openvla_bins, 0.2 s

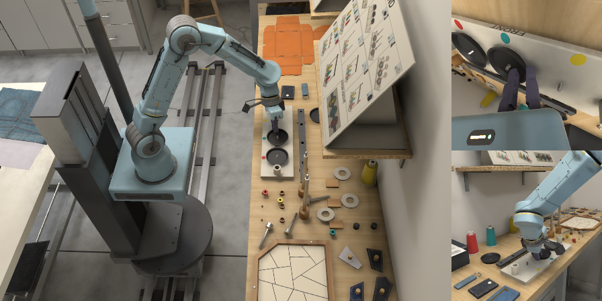R 176 -85 1527, 18 90 40, -12 -38 92, 13. Base. Camera 1169, -10 -63 -77

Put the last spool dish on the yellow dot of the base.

127 125 127 128 128 128 46 128 128 128
